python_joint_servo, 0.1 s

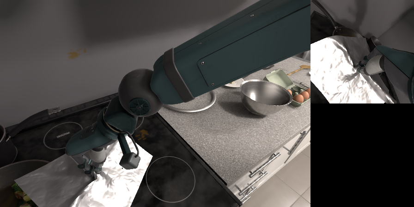R joints -54 77 45 20 0, 503 641 154, 1 2 -100, 59 81 2, 0, tips 14 39 125, 22 49 125, 4 50 125. Torso joints 905. Camera 235 643 518, 67 -42 -61, -52 -85 0
arm.servo_j([-0.947, 1.339, 0.788, 0.344, 0.003])
arm.gripper.move(0.000)
arm.move_thumb(0.014, 0.039, 0.125)
arm.move_index(0.022, 0.049, 0.125)
arm.move_middle(0.004, 0.050, 0.125)
torso.move(0.905)

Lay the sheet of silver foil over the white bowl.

arm.servo_j([-0.949, 1.424, 0.711, 0.328, 0.005])
arm.move_thumb(0.017, 0.056, 0.120)
arm.move_index(0.020, 0.039, 0.121)
arm.move_middle(0.004, 0.046, 0.123)
